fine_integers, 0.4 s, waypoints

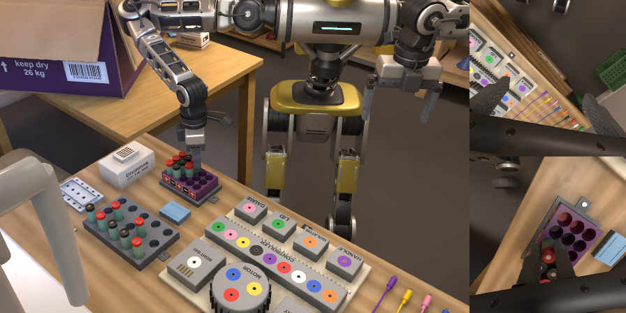R 273 -342 76, 1 1 -100, 98 18 1, 20. L 392 99 322, 0 0 -100, 0 100 0, 110. Base. Camera 1165 -178 797, -79 -5 -62, -8 100 1
27287,-34177,7563,-20112,-24114,-202,1983,39163,9893,32205,-28,31415,-9,11000,0,0,0

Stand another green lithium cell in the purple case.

27279,-34188,7261,-20096,-24092,-74,2983,39204,9843,32192,-27,31416,-6,11000,-1,3,3
